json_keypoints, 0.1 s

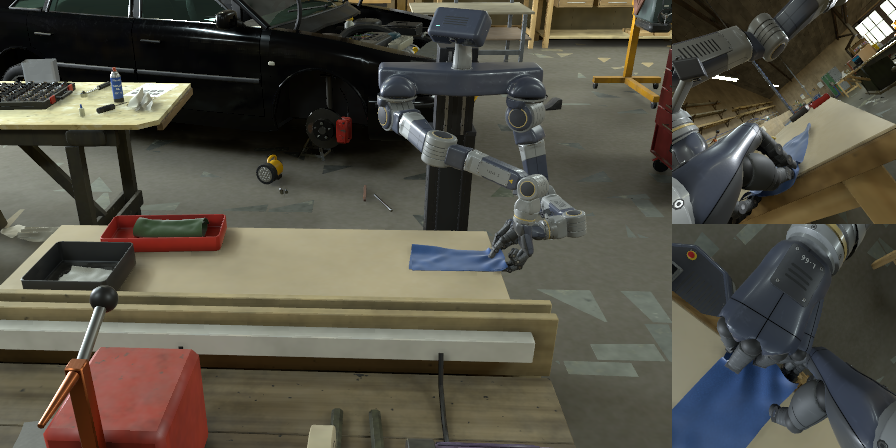R 535 78 844, 8 -72 -69, 0 69 -72, 36, tips 15 22 124, 24 73 125, 7 73 125, -10 40 66, -22 39 59. L 444 88 840, 12 -69 -72, -12 71 -70, 0, tips 14 -40 125, 24 -47 124, 7 -49 127, -10 -43 56, -22 -42 50. Base. Camera 2217 -292 1744, -90 -5 -43, -5 100 -1
{"right": {"points": [525.7, 164.0, 926.7, 535.4, 58.4, 863.9, 535.4, 97.2, 823.7], "thumb": [15.0, 21.8, 124.3], "index": [24.0, 72.8, 125.1], "middle": [6.5, 72.5, 125.2], "ring": [-9.9, 40.1, 65.8], "little": [-21.7, 39.4, 59.2]}, "left": {"points": [429.9, 170.1, 926.5, 442.9, 94.7, 833.5, 445.4, 80.6, 847.4], "thumb": [13.8, -40.1, 125.4], "index": [24.4, -46.6, 124.5], "middle": [6.7, -49.1, 126.6], "ring": [-10.0, -42.9, 55.9], "little": [-22.0, -42.3, 50.3]}, "base": [0.0, 0.0, 0.000]}

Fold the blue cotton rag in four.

{"right": {"points": [525.9, 164.0, 926.4, 535.5, 59.3, 862.9, 535.6, 96.4, 824.2], "thumb": [15.0, 24.7, 124.3], "index": [24.0, 70.7, 125.0], "middle": [6.5, 70.0, 125.2], "ring": [-9.9, 40.2, 65.3], "little": [-21.4, 39.5, 58.9]}, "left": {"points": [429.9, 170.0, 926.5, 442.9, 94.7, 833.5, 445.4, 80.5, 847.5], "thumb": [16.6, -56.0, 120.2], "index": [21.8, -41.6, 122.6], "middle": [5.2, -40.1, 121.6], "ring": [-10.3, -42.3, 56.3], "little": [-21.5, -41.9, 50.7]}, "base": [0.0, 0.1, 0.000]}
